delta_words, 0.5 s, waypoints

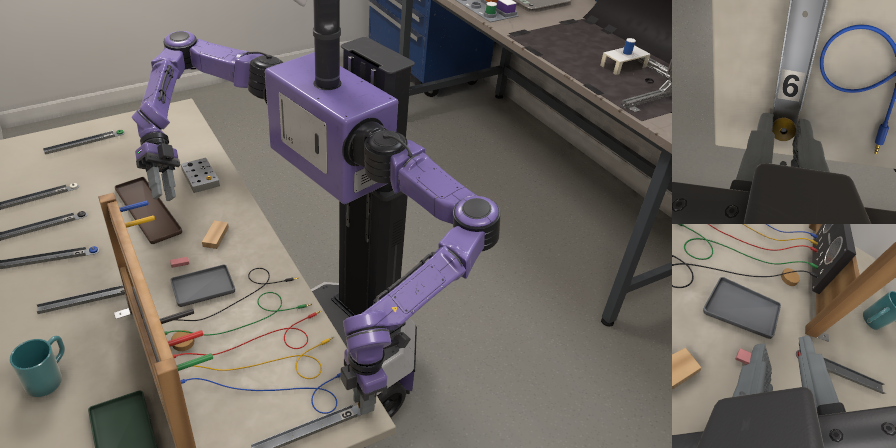R -420 994 1319, 24 50 -83, -65 -56 -52, 28. L 55 1146 826, 0 100 0, -41 0 91, 21. Base. Camera 1169, 0 64 77, 100 0 0

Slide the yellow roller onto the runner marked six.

L down 11 close 8 B500500500
